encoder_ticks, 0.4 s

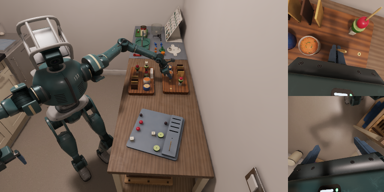R joints 145 87 -122 115 102 -109 29, 333 -417 233, 0 0 -100, 0 100 0, 110. L joints 79 110 -97 79 -91 44 17, 275 767 67, 36 34 -87, 69 -72 0, 3. Torso joints 393. Base. Camera 976 -233 1011, -51 50 -70, 70 72 0
3695,3039,656,3357,3211,807,2381,110,2942,3294,942,2949,1009,2551,2237,3,393,0,0,2048

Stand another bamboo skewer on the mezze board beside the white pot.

3695,3038,656,3357,3211,807,2381,110,2939,3289,931,2945,1012,2539,2238,0,393,0,0,2048
